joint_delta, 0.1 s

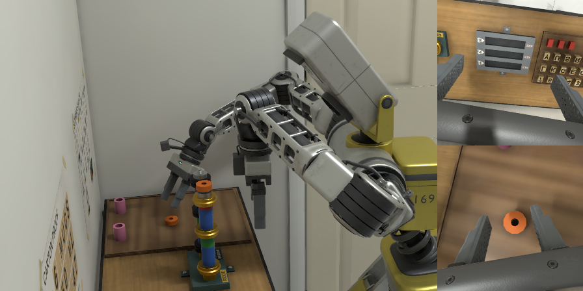R joints 110 66 -123 103 -88 41 4, 523 -293 86, 48 28 -83, 51 -86 0, 51. L joints 145 59 -106 115 130 -107 59, 305 245 322, 0 0 -100, 0 100 0, 110. Torso joints 274. Base. Camera 363 1465 945, 1 -93 -37, -100 1 -5

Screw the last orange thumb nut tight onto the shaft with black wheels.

R485497497497491484503500 B500500500
